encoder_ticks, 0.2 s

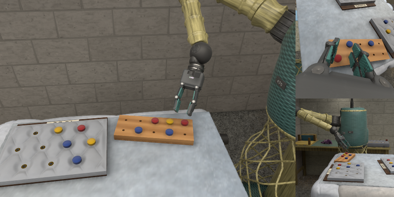R joints 116 48 52 141 -140 -30 -117, 551 -5 106, 38 64 -67, 86 -51 0, 40. Torso joints 772. Camera 750 689 681, -7 -80 -60, -100 9 0
3366,2592,2642,3654,454,1711,720,40,772

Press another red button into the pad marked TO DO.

3359,2595,2646,3659,458,1710,712,40,771
